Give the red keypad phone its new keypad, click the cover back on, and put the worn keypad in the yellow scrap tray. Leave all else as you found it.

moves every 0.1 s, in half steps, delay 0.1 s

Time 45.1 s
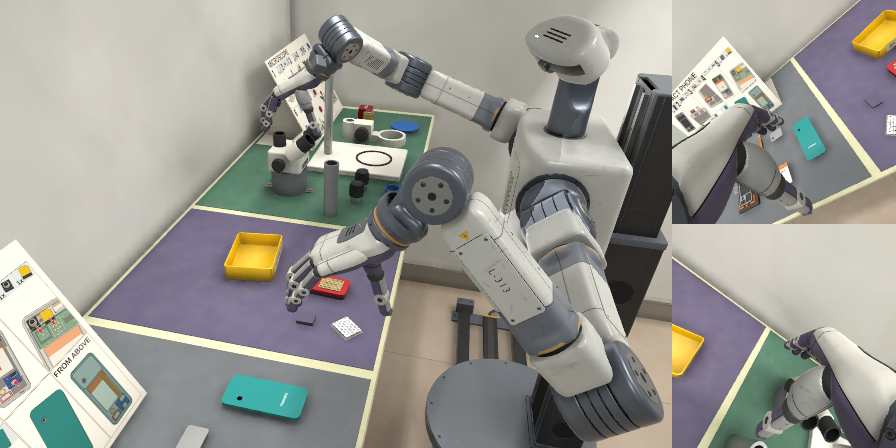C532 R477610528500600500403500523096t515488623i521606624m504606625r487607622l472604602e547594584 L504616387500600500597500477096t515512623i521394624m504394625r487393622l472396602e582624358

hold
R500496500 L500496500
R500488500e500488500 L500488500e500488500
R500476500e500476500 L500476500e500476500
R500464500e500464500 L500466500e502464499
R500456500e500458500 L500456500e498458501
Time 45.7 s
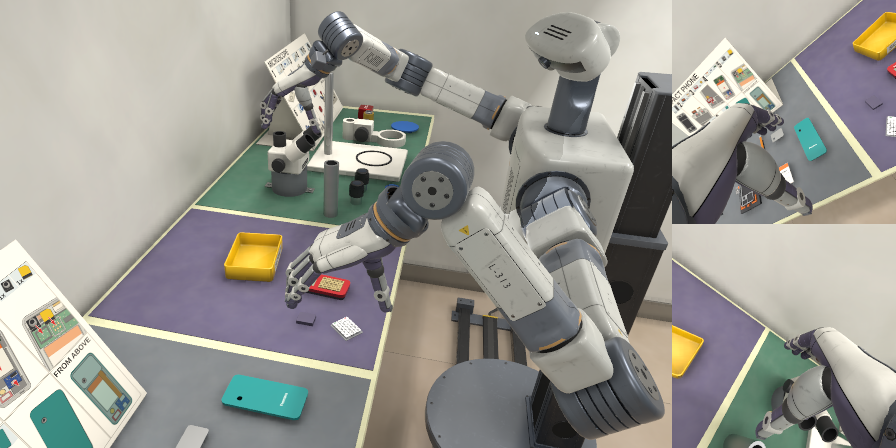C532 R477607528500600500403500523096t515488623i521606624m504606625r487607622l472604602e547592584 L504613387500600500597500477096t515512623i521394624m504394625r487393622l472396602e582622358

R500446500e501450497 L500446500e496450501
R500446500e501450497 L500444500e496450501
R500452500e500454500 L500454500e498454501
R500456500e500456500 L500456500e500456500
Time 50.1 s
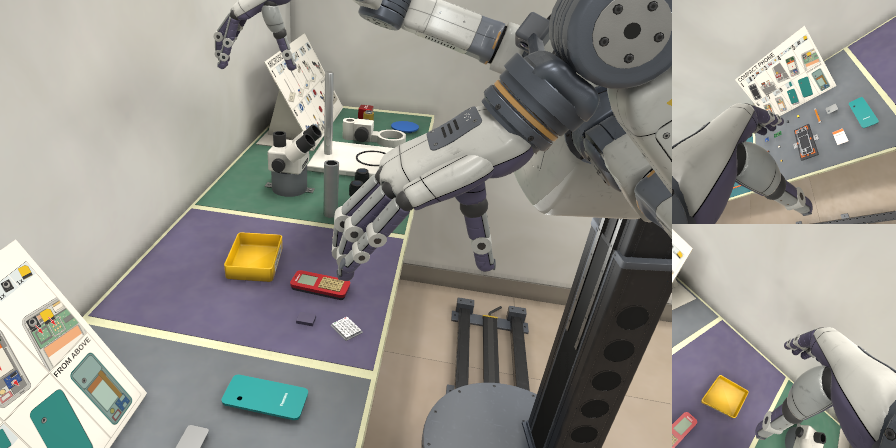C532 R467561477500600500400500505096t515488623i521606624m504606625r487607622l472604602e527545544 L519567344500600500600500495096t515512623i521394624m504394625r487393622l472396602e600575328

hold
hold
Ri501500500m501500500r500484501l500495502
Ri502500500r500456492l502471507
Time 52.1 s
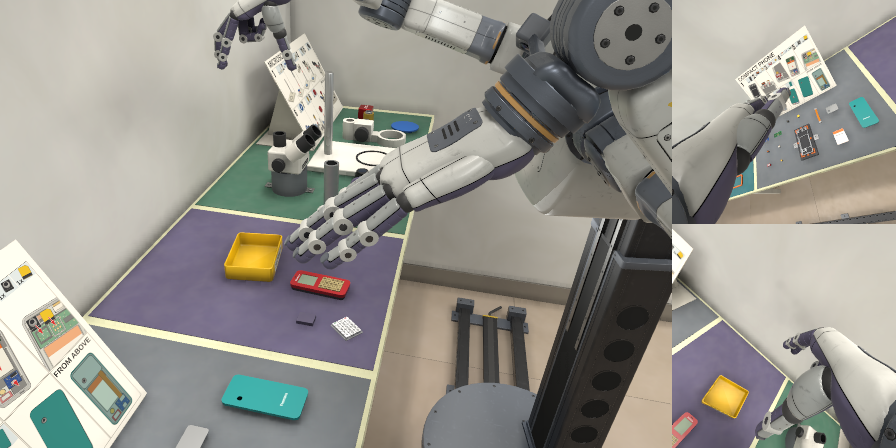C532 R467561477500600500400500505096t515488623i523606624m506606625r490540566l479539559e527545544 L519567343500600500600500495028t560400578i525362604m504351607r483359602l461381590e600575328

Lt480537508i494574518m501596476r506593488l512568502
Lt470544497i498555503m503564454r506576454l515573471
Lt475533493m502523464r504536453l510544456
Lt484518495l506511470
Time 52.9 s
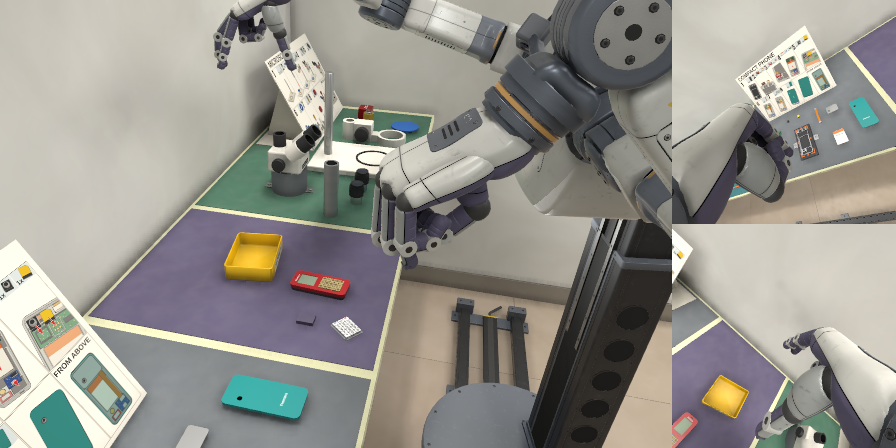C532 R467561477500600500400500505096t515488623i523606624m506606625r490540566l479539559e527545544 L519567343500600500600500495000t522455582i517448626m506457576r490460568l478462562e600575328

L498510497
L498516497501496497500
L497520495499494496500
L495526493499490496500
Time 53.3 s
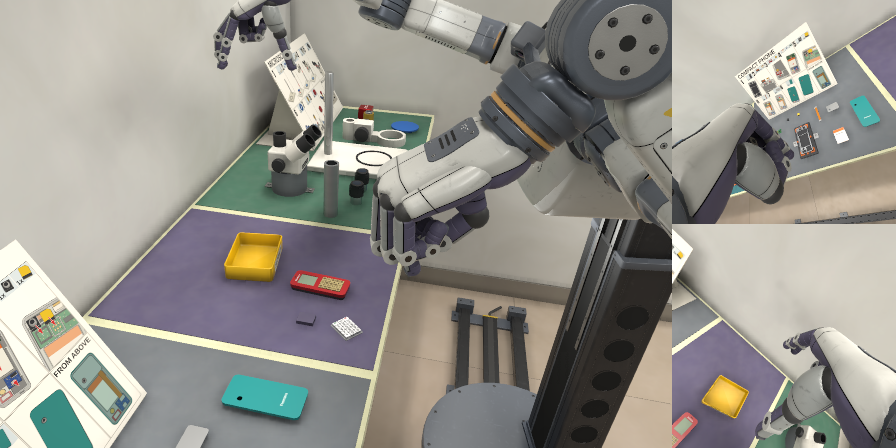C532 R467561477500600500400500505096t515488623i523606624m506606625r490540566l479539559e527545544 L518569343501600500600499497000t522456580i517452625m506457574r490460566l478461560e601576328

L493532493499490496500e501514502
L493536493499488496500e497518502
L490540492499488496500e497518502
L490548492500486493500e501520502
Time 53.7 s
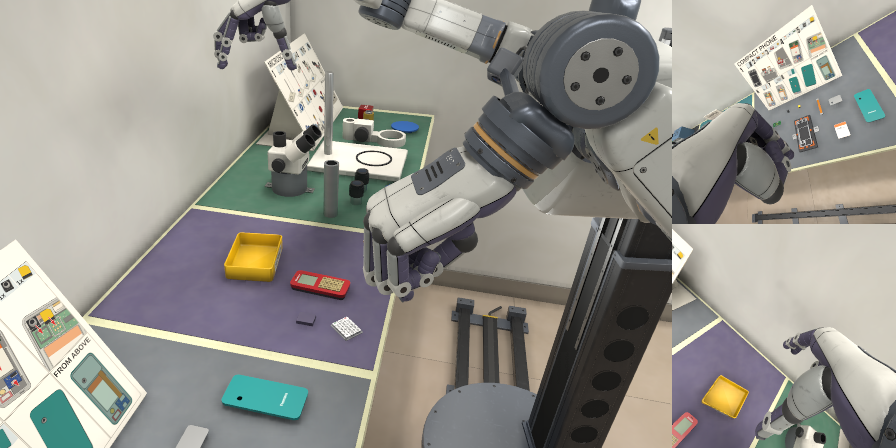C532 R467561477500600500400500505096t515488623i523606624m506606625r490540566l479539559e527545544 L517576341504600500600496504000t522456580i517452625m506457574r490460566l478461560e601578328

L489554495500486493500e499522503
L489558495498484494500e498524504
L489562498498484494500e496528505
L487566502498484494500e496528505
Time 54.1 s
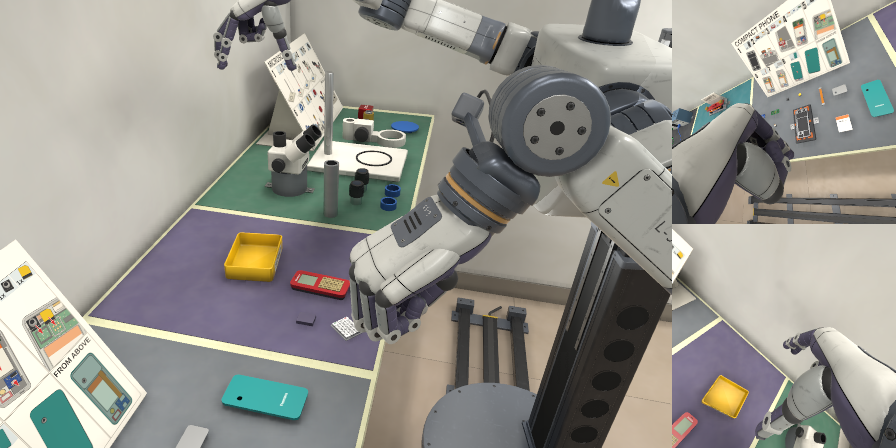C532 R467561477500600500400500505096t515488623i523606624m506606625r490540566l479539559e527545544 L515587340509600500599491515000t522456580i517452625m506457574r490460566l478461560e601582329

L486570507498486494500e495528506
L485572513497486492500e490530507
L484574516497488495500e491534508
L482576523497488495500e488534508
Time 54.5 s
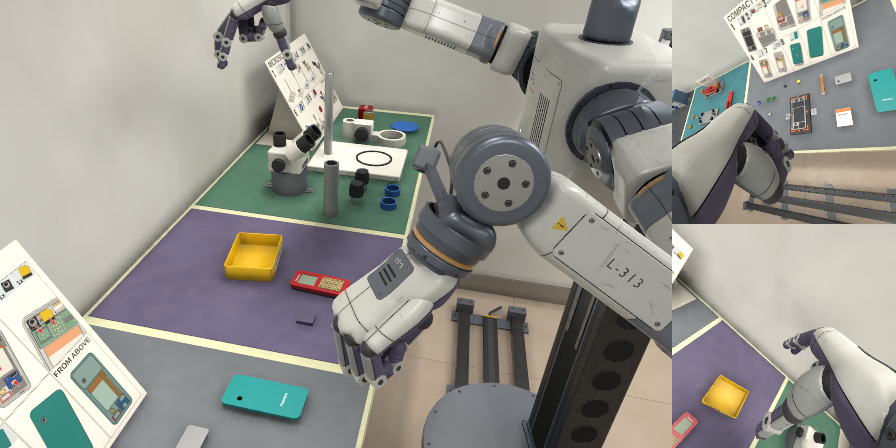C532 R467561477500600500400500505096t515488623i523606624m506606625r490540566l479539559e527545544 L513599341513599500596487524000t522456580i517452625m506457574r490460566l478461560e600588330

L480578531496490498500e490536510
L480574538496492498500e482536513
L479574546496494498500e482540513
L476572553496496501500e476538514
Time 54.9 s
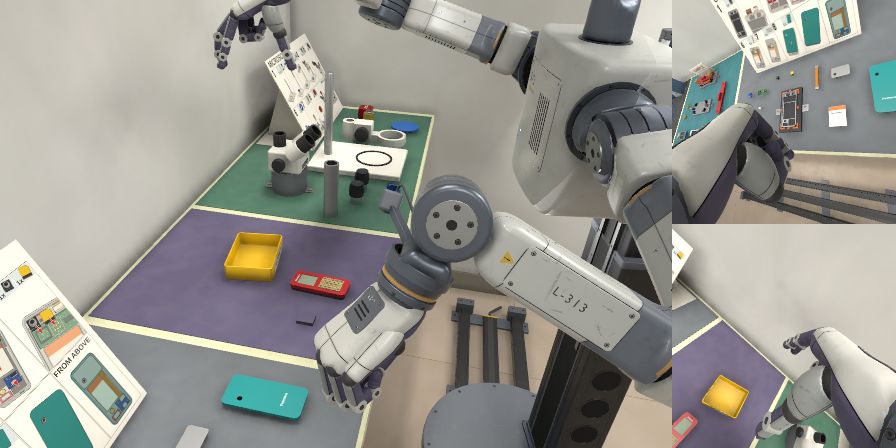C532 R467561477500600500400500505096t515488623i523606624m506606625r490540566l479539559e527545544 L509614347516599498594485531000t522456580i517452625m506457574r490460566l478461560e597595332

L475570562495498503500e473538517
L475564569495500503500e470534516
L476560578496502505500
L478554584496504508500
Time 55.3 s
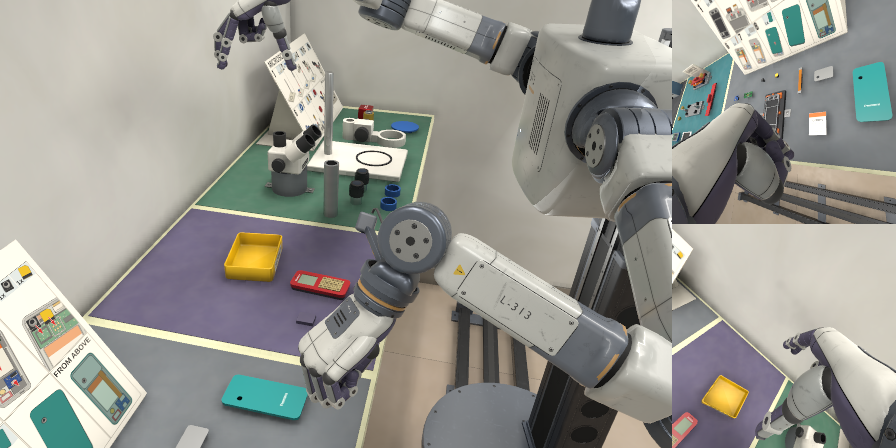C532 R467561477500600500400500505096t515488623i523606624m506606625r490540566l479539559e527545544 L504628359515599495593487533000t522456580i517452625m506457574r490460566l478461560e591602335

L477550589497506509500e463530521
L478544595498508511500e460524520
L481536599497510514500e459520521
L484530603499512516500e457520522
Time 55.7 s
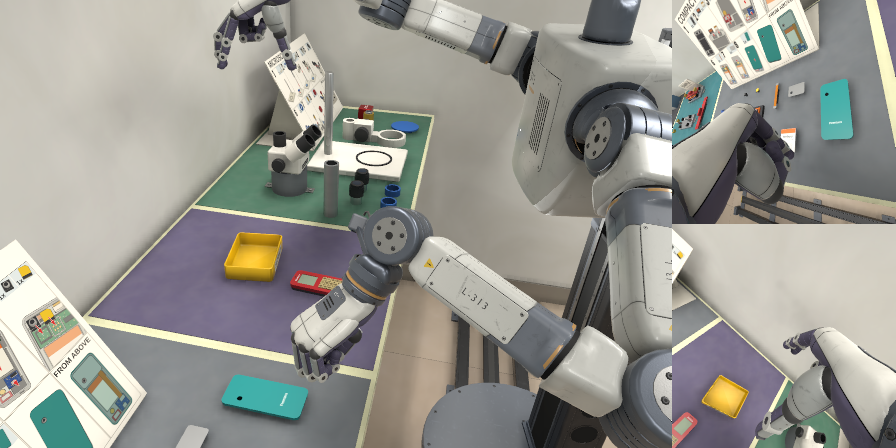C532 R467561477500600500400500505096t515488623i523606624m506606625r490540566l479539559e527545544 L499638376509599492595494530000t522456580i517452625m506457574r490460566l478461560e584608339

L488526606499514516500e456518524
L493520605499516516500e454514522
L497514604500518517500e454510522
L503510605503518518500e454506522
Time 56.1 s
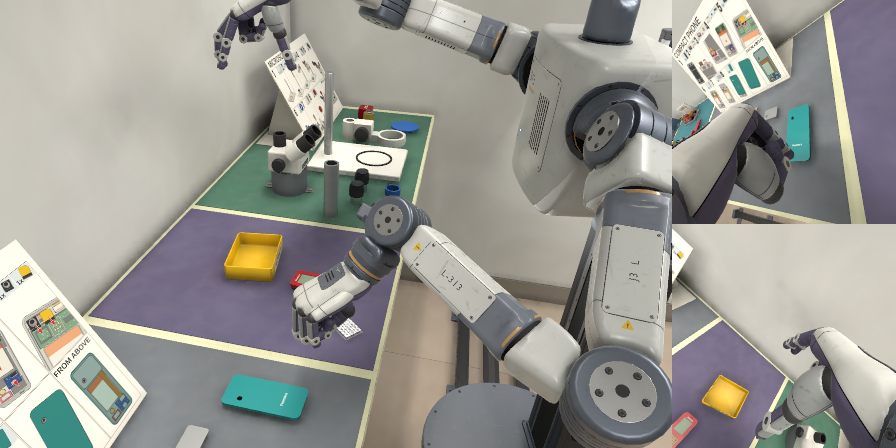C532 R467561477500600500400500505096t515488623i523606624m506606625r490540566l479539559e527545544 L496644400496599490598506519000t522456580i517452625m506457574r490460566l478461560e574612344

L506506600503520518500e457502522
L510502598504520517500e457498522
L515500592504520517500e459496521
L520500588504520517500e458494520
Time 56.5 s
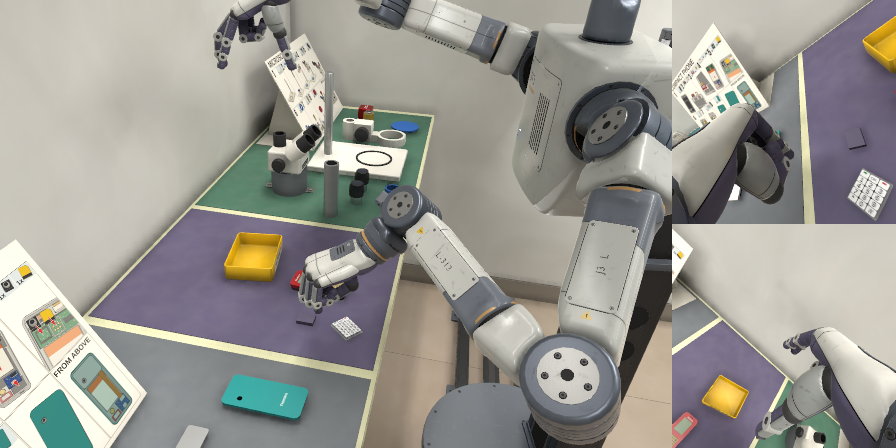C532 R467561477500600500400500505096t515488623i523606624m506606625r490540566l479539559e527545544 L497645420483598493598518506000t522456580i517452625m506457574r490460566l478461560e565613348

L521498580504520517500e460494520
L522496574505520514500e462492519
L525496568505520514500e464488518
L528496561504518512500e466486514
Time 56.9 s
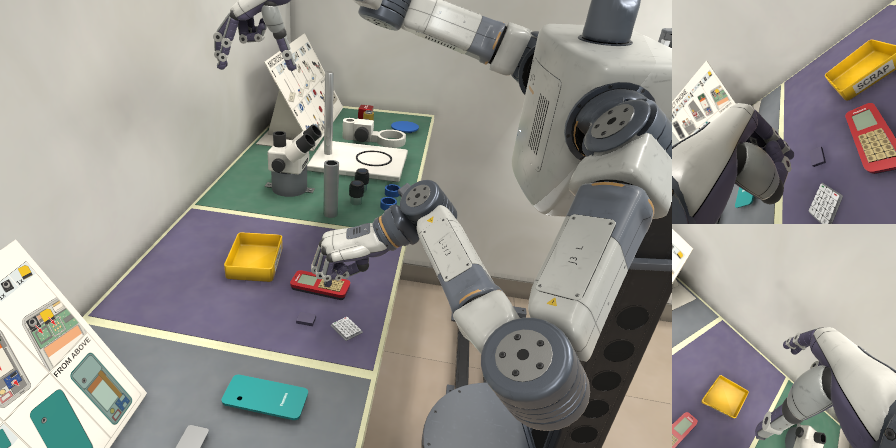C532 R467561477500600500400500505096t515488623i523606624m506606625r490540566l479539559e527546544 L500644434472596498596527495000t522456580i517452625m506457574r490460566l478461560e557612353

L529496555505518511500e470486516
L527496549504516509500e473488514
L526498541503516508500e476488512
L524498535503514508500e478488510
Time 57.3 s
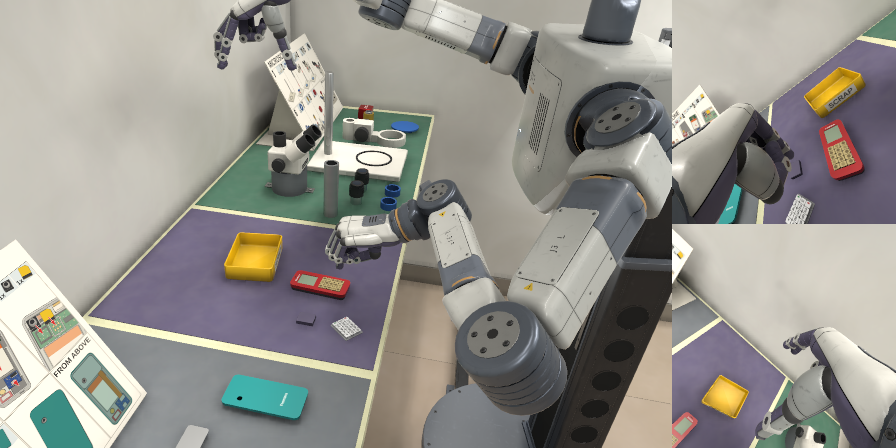C532 R467561477500600500400500505096t515488623i523606624m506606625r490540566l479539559e527545544 L505643446465593505592535484000t522456580i517452625m506457574r490460566l478461560e551609356

L523498530503514508500e480486509
L520498525503510505500e484490509
L518498519502508503500e486490507
L516498516502508503500e489492505
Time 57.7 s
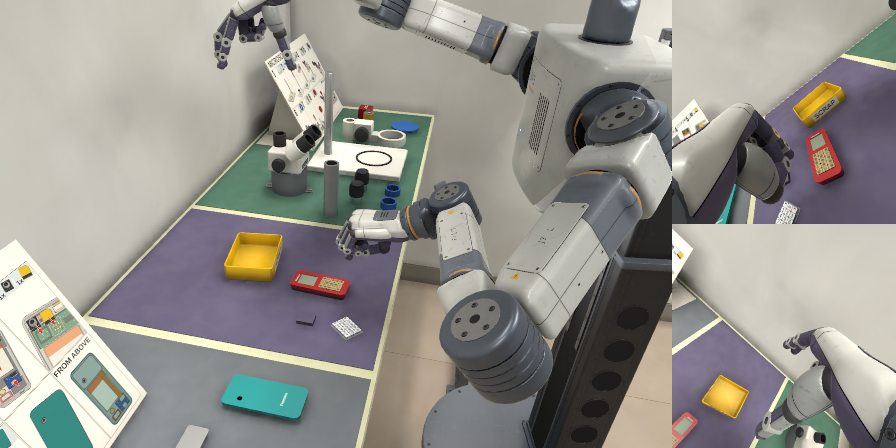C532 R467561477500600500400500505096t515488623i523606624m506606625r490540566l479539559e527545544 L510643453461591510588541477000t522456580i517452625m506457574r490460566l478461560e547607358

L511500512e491494504
L507500507501504502500e495496503
L503500505
hold
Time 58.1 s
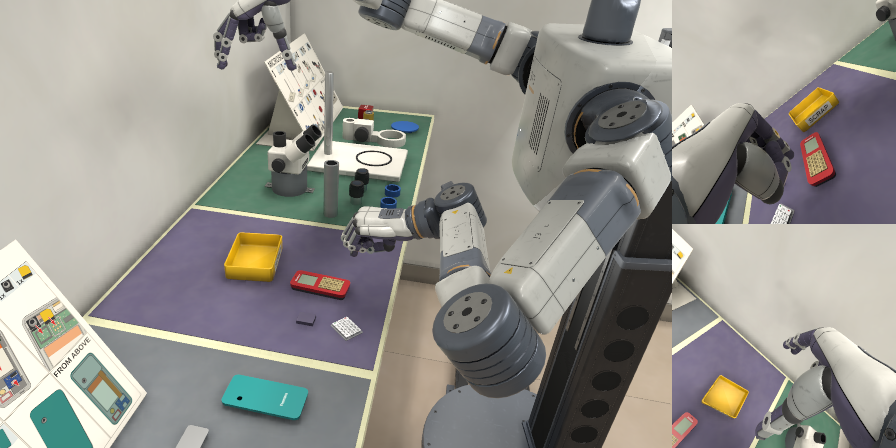C532 R467561477500600500400500505096t515488623i523606624m506606625r490540566l479539559e527545544 L512643455459591512587542474000t522456580i517452625m506457574r490460566l478461560e545606359

hold
hold
R505524497500490500500t500509501i500488501m500491500 L500502500
R512552492500478500500t500512501i500485501m500488500 L500504500
R518588490500466500500t500514501i501487500m500488500 L500508500
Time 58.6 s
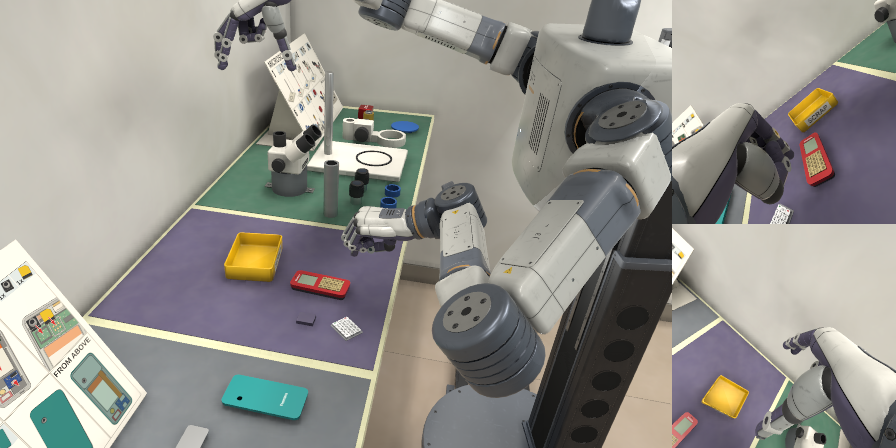C532 R467562477500600500400500503096t515490624i523602625m506604625r490540566l479539559e526546545 L512643456459591513587542474000t522456580i517452625m506457574r490460566l478461560e545606359

R522610487500456500500t500505500i501496500m500495500 L500508500
R526624485500450500500t500505500i500498500m500495500e503578547 L499510498
R527626483500448500500t500504500i500498500m500498500 L499512498
R527626483499450498500t500517500i499491500m500493499r500500498l500500499 L500514500
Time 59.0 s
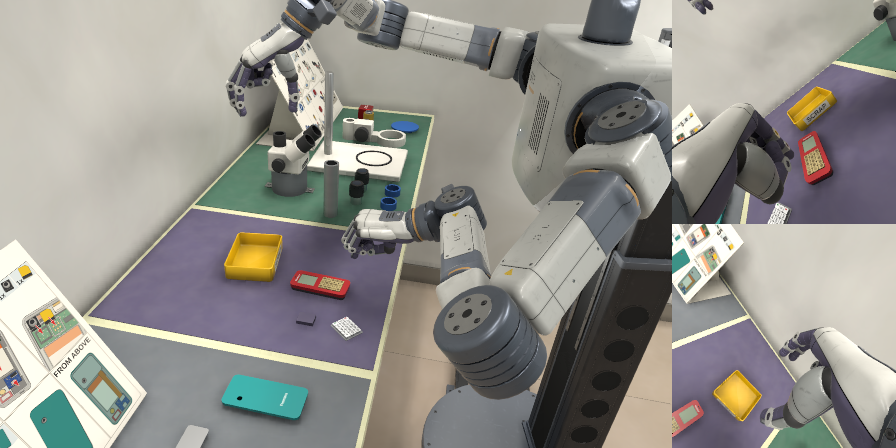C532 R472583474500600500403500475074t515502624i524590625m506593625r490540566l479539559e526560553 L512644456460591513587542473000t522456580i517452625m506457574r490460566l478461560e545607359

R526626482499450498500t500507500i500497500m500497500r500500499l500499500 L500516500
R525624483500450500500t500497500i500502500m500499500r499500500l500500501 L500516500
R526624485500450500500r500500501l500500501e515572519 L500518500
R526616485500452500500e516560516 L500516500500502500500
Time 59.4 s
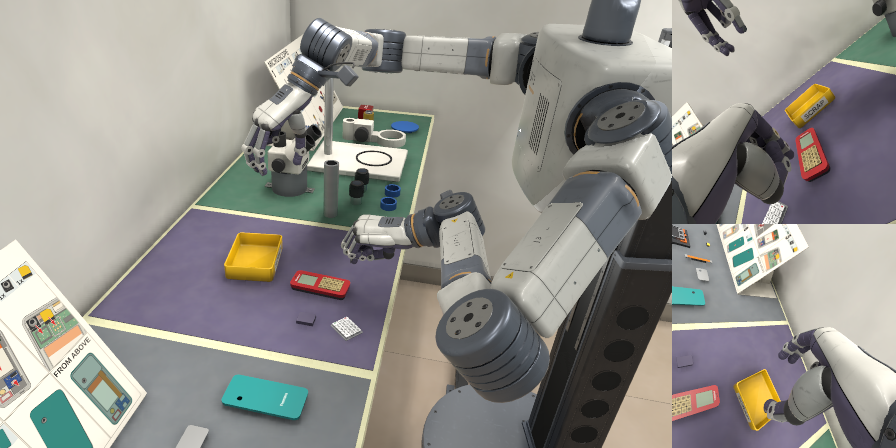C532 R476605471500600500415500447058t515513625i523584625m506588625r490540565l479539559e528576559 L512647455460591512587542473000t522456580i517452625m506457574r490460566l478461560e546608359

R524612486499456498500e515554511 L500516500
R521608485498458501500 L499514498
R521606485498458501500 L500512500
R521604485500456500500 L500510500
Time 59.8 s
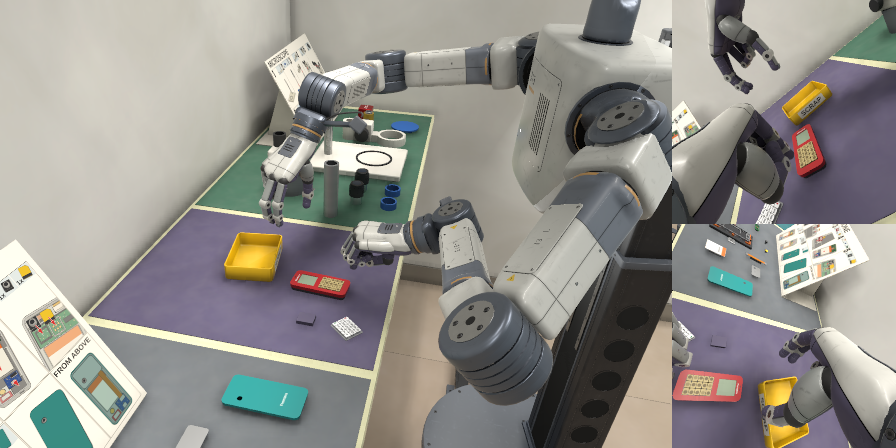C532 R482631467500600500439500420068t515505625i524588625m506589625r490540566l479539560e531588561 L512651455460591513586542473000t522456580i517452625m506457574r490460566l478461560e547609359

R521602485500458500500 L501508502
R518588487500464500500 L500506500
R514566493500474500500 L500504500
R507534495500486500500
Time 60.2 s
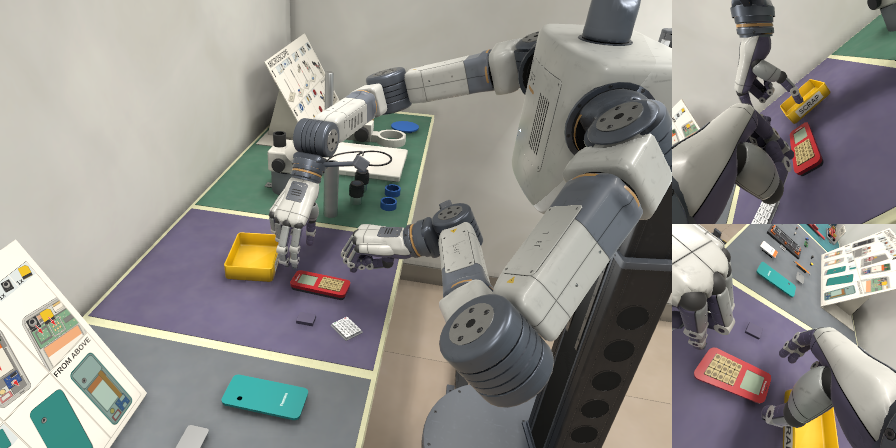C532 R486651465500600500464500407068t515505625i524588625m506589625r490540566l479539560e533598559 L512652456460591513586542473000t522456580i517452625m506457574r490460566l478461560e547610359

R503514498500494500500 L500502500
hold
hold
hold
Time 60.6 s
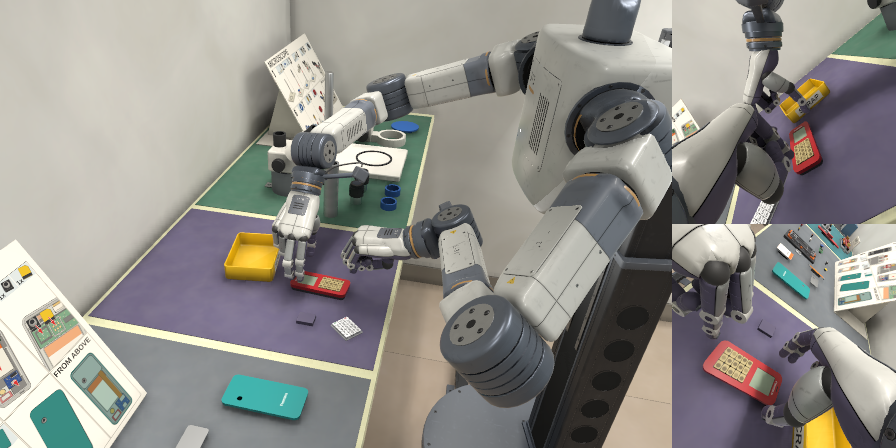C532 R487655464500600500470500404068t515505625i524588625m506589625r490540566l479539560e534601557 L512653456460591513586542473000t522456580i517452625m506457574r490460566l478461560e547610359

R500514500 L490504502499500503500
R501530502 L477510506502500506500
R501544502 L466516511504500512500e495506511
R500544500 L460520513505500514500e495508513
R500538500 L465518512504500512500e495510513
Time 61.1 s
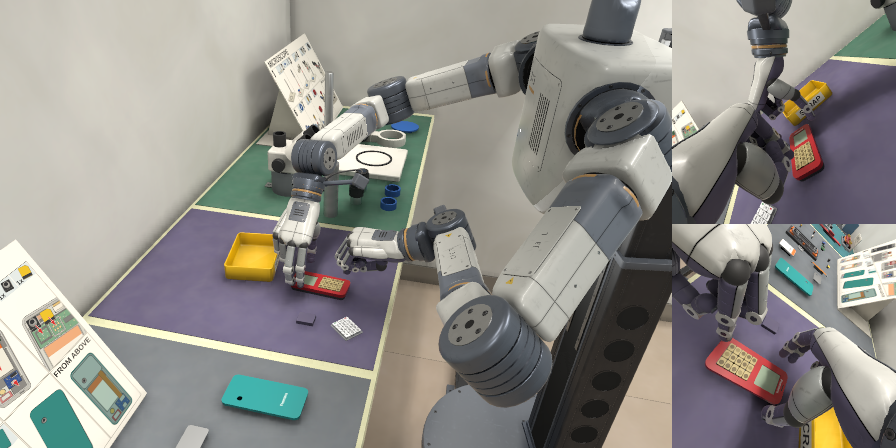C532 R487660464500600500470500405068t515505625i524588625m506589625r490540566l479539560e535603557 L508654457456589514585546473000t522456580i517452625m506457574r490460566l478461560e547611360

R500526500 L472514509504500509500
R500514500 L485508503
hold
L500500500
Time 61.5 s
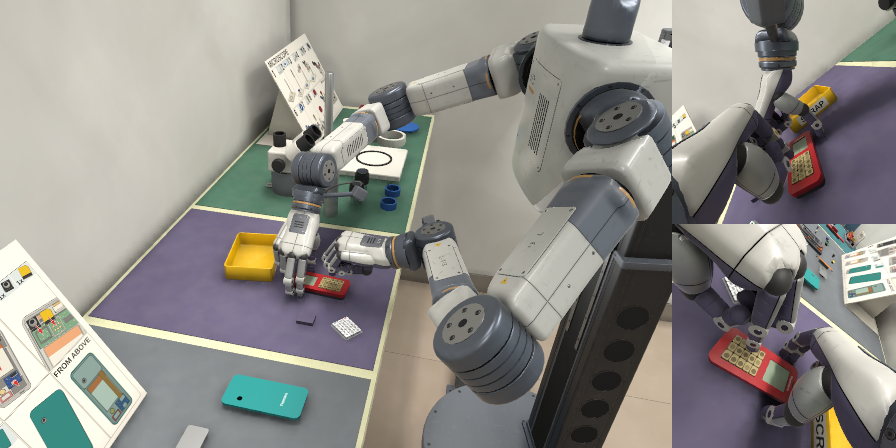C532 R487666464500600500470500405067t515505625i524588625m506588625r490540566l479539560e535606556 L502657459450585516581552474000t522456580i517452625m506457574r490460566l478461560e546612362

R500504500500500500500
hold
Ri500501500
R500500500t500505500i500495500m500495501 L497502499
R500496500 L494504502500498500500
R500494500i500495500 L491506501
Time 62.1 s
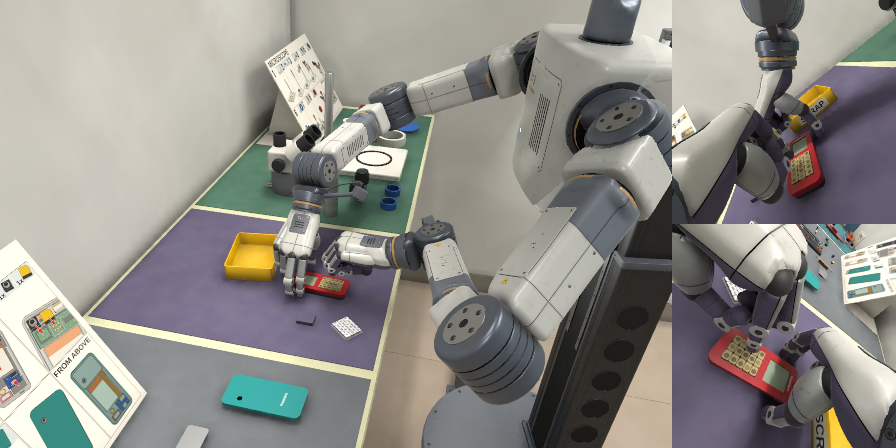C532 R487666464500600500470500404066t515506625i524587625m506588625r490540566l479539560e535606556 L502657459450585516581552474000t522456580i517452625m506457574r490460566l478461560e546612362

Rt500504500i500495500m500495500 L492506503
Rt500504500i500495500m500495500 L492508503
Rt500504500i500495500m500494500 L492508503
Rt500504500i500495500m500494500 L491508501
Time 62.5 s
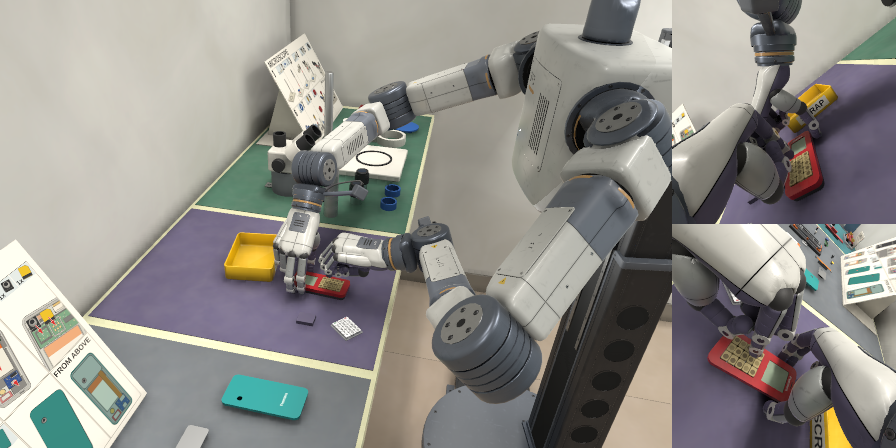C532 R487665464500600500470500405053t515512625i524580625m506581626r490540566l479539560e535605556 L501658459450585515581552475000t522456580i517452625m506457574r490460566l478461560e546613363

Rt500504500i500495500m500494500 L494506502
Rt500507500i500497500m500496499 L494508502
Rt501524495i499490498m500490496r500500498l500500498 L496508501
Rt503539489i498483496m500483494r500500497l501500497 L496508501
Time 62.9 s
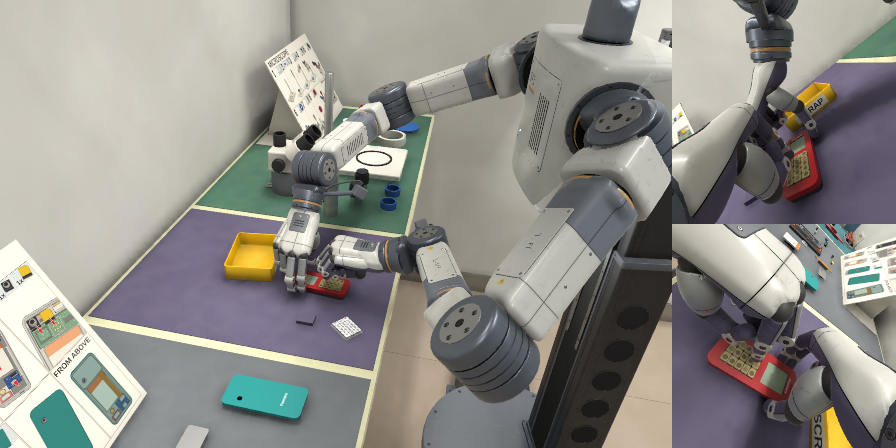C532 R487665464500600500470500405048t515513625i524577626m506576626r490540566l479539560e535605556 L499660460450585515581552475000t522456580i517452625m506457574r490460566l478461560e546614364

Rt504542486i498480495m500480493r500500497 L498508501
Rt504543485i498477494m499477492r500500497l501501497 L498508501
Rr500500497 L500508500
Rr500500497l500500498 L502506499
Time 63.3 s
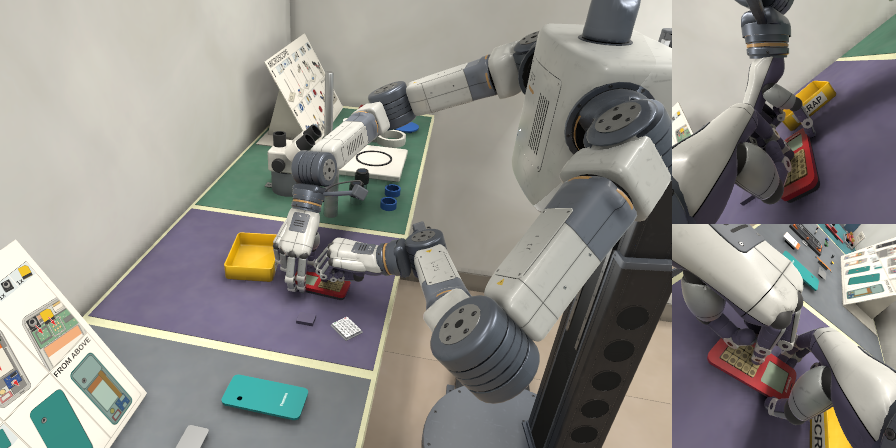C532 R487665464500600500470500404045t515516624i523576625m506576625r490540563l479539556e535605556 L499662460450585515581553475000t522456580i517452625m506457574r490460566l478461560e546614364

Rr500500497l500500498 L503508501
R500498500 L502508499
R500496500r500501497l500501498 L502510499i500501500
R500494500 L503512498
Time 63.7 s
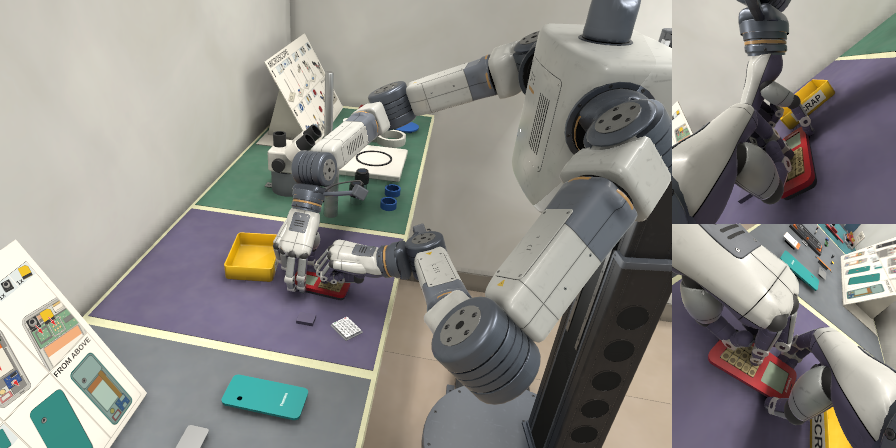C532 R487665464500600500470500405045t515516625i523576625m505576625r491540559l479540554e535605556 L499663460450585515581553475000t522456580i517451625m506457574r490460566l478461560e546615365

R500492500 L503514498
R500488500r499501499l500501499e495488503 L503516498i501503499e499500503
R499486498 L502518499e498500504
R498490501 L502518499499500498500i501504499e499502503
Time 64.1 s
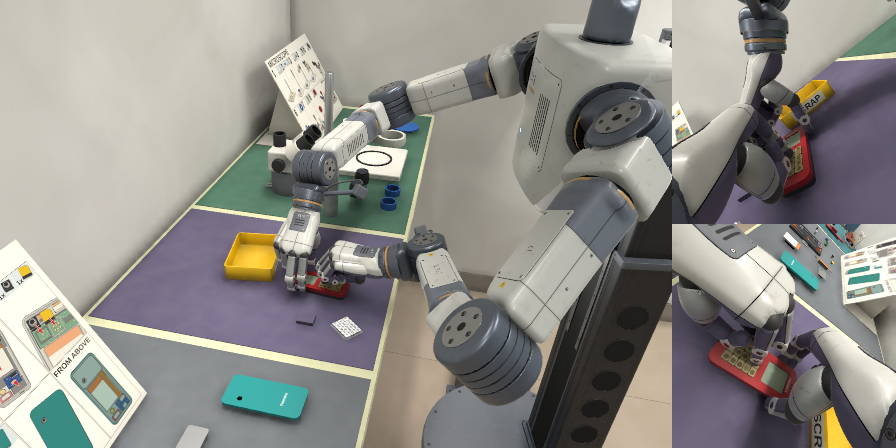C532 R487664464500600500470500405045t515516625i523576625m505576625r490541557l479541552e535605556 L499663460449585516581553475000t522456580i517448626m506457574r490460566l478461560e547615364

R498496501t503542485r500502499l500500499 L501520497i500504499
L501520497i500505498
Li501507498
Li501509497
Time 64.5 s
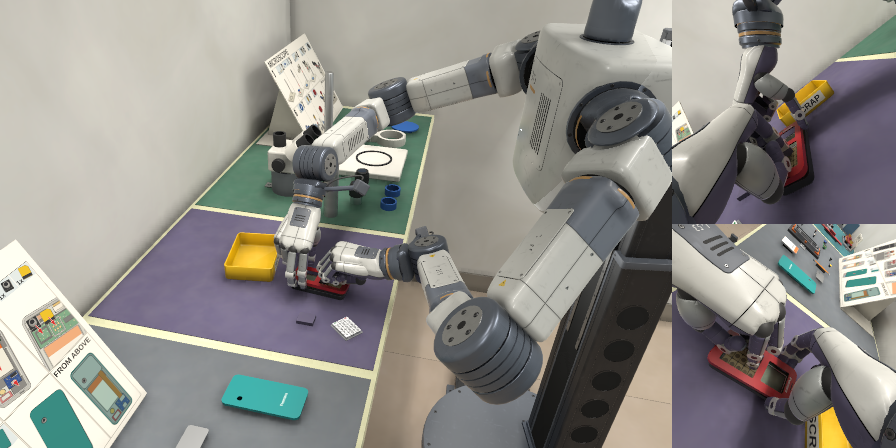C532 R488662464500600500470500404045t515516625i523576625m505576625r490543556l478541551e535603557 L500663460448584516580554476000t522456580i516447626m506457574r490460566l478461560e547615365

Li501509497
hold
R497500499 L501520497498500497500
hold
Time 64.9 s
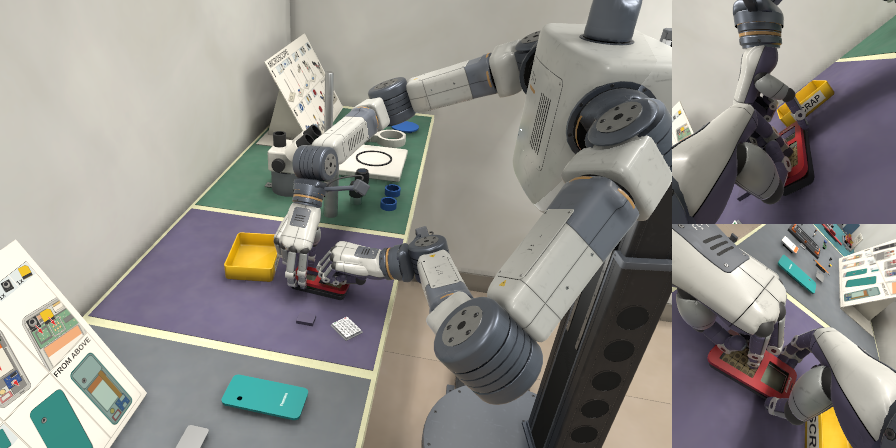C532 R488662464500600500470500404045t515516625i523576625m505576625r490543556l478541551e535603557 L500663460448584516580554476000t522456580i516447626m506457574r490460566l478461560e547615365

R496500501 Li502511497
hold
Li502513495
Li502514495
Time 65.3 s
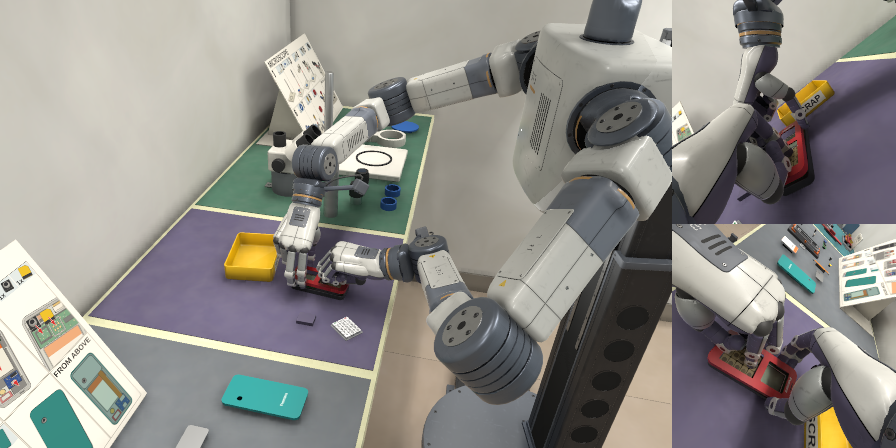C532 R487662464500600500470500405045t515516625i523576625m505576625r490543556l478541551e535603557 L499663460448584516580555476000t522456580i517449626m506457574r490460566l478461560e547615365

Li502514495
hold
Rt503540486i499478495m500479493 L503518498
Rt502537488i499480495m500480494 L501502497
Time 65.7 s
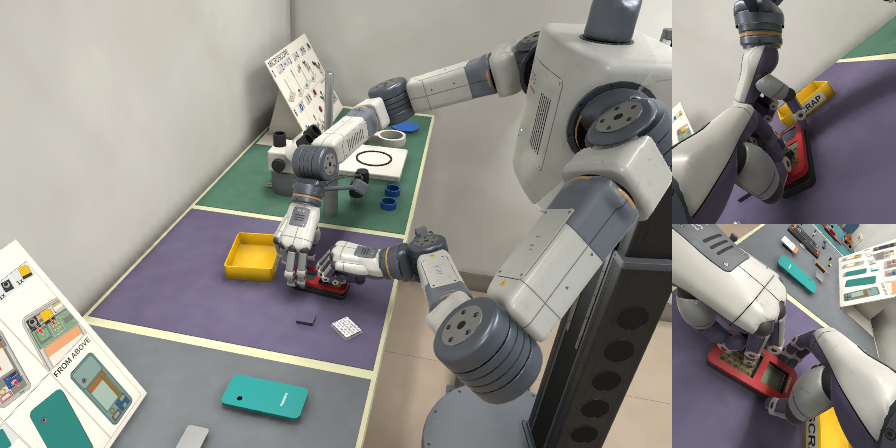C532 R487662464500600500470500405045t515516625i523576625m505576625r490543556l478541551e535603557 L499663460448584516580555476000t522456580i517451625m506457574r490460566l478461560e547615365

Rt502535490i499481496m500481495 L501480497497500495500
Rt502534490i498482496m500482494 L503452498495500489500e483472493
R498496501t503533491i498483496m500482494 L506430498495500482500e473456492
R495486511t503532492i498483497m499483495 L504440499490500468500i500499501e463446499
